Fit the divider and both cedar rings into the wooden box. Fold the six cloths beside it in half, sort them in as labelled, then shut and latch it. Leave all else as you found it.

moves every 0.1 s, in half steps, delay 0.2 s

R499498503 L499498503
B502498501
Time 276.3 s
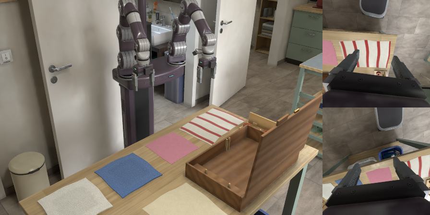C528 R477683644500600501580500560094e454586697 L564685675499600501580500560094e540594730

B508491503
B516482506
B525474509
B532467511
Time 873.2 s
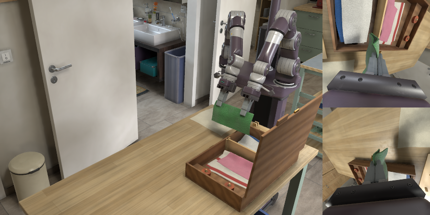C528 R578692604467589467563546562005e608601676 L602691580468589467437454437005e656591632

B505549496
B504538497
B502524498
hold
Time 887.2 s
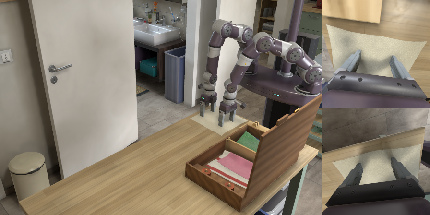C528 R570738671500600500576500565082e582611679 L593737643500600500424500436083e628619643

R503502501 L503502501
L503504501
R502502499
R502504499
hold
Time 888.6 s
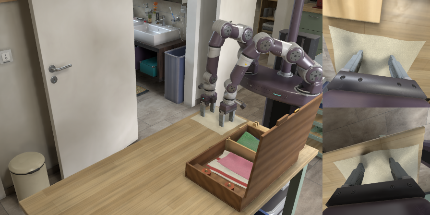C528 R570738671501600500577499564072e582612679 L593738643500600501423501436074e627619643

hold
hold
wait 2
R502500499499500503490 L502504499498500501490
R502500499499500503490
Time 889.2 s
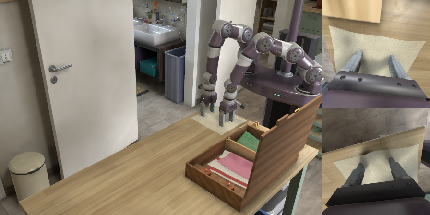C528 R570738671501600500577499564072e582612679 L593738643500600500423501436073e627619643

R502502499500500500490
hold
R501502497498498501492 L502504499501500502490
hold
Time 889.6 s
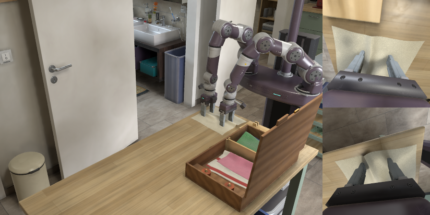C528 R570738671501600500577499564062e582612679 L593738643501600500423500436064e627620643

R502502499501500502490 L504504498498498501490
L504504498498500501490
R502502499498500501490 L503504501500500500492
R502502499498500501490
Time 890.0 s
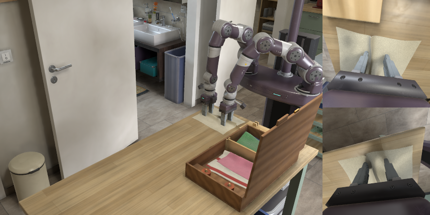C528 R570738671500600501576499565045e582612679 L593738643500600500424500435044e627619643

R502502499500500500492 L502504499499500503490
hold
R502502499498500501490 L504504498500500500490
L502506499500500500490
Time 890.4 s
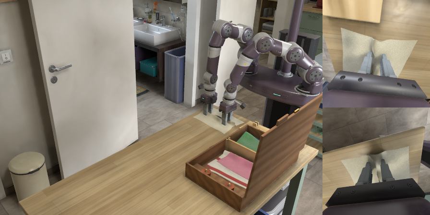C528 R570738671500600500576499565027e582612679 L593738643500600500424500436026e627619643

L502504499
hold
R502502499500500500491 L502504499500500500493
hold
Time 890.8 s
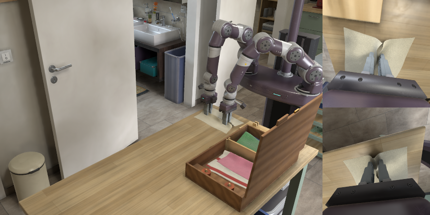C528 R570738671500600500576500565017e582612679 L593738643500600500424500436016e627619643

L504504498500500500495
L504504498500500500495
hold
hold
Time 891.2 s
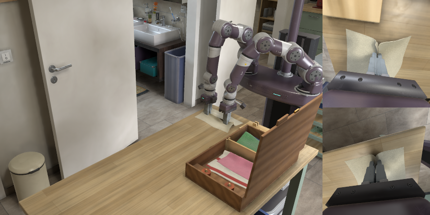C528 R570738671500600500576500565008e582612679 L593738643500600500423500436002e627620643

hold
hold
L504506500
hold
L504504498
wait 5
